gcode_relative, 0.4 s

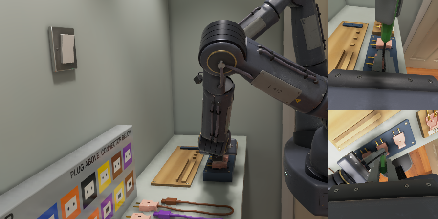R 377 -64 159, 0 0 -100, -41 -91 0, 15. L 377 -60 67, 1 -92 -40, -100 -1 0, 4. Base. Camera 269 1054 417, 25 -95 -18, -97 -25 -5

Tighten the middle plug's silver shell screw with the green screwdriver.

T1 G91 G1 X0.8 Y0.0 Z0.0 A-0.3 B0.4 C-48.7 S0.0
T2 G91 G1 X0.1 Y0.3 Z0.0 A0.0 B0.0 C0.0 S6.0
